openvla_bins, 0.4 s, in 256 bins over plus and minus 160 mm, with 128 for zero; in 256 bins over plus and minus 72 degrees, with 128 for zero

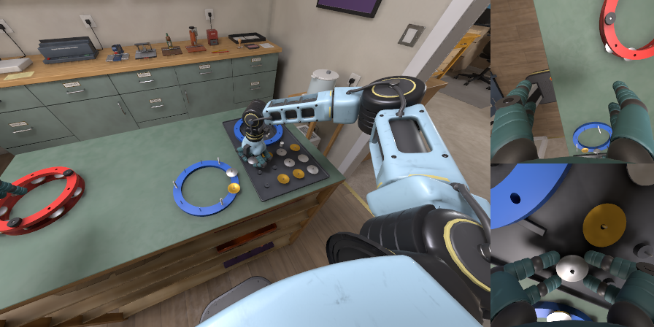R 32 -4 661, 0 65 76, 78 47 -41, 28, tips 19 -22 109, 19 22 109, -19 22 109, -19 -22 109. L -477 108 298, 0 65 76, -24 -73 63, 112, tips 19 66 131, 19 -66 131, -19 -66 131, -19 66 131. Base. Head -26 49. Camera 496, 0 -65 -76

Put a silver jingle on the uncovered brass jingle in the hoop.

128 128 128 128 128 128 45 128 130 127 128 126 127 128 126 127 128 130 127 128 128 128 128 128 128 255 128 128 128 128 128 128 128 128 128 128 128 128 128 128 128 128 128
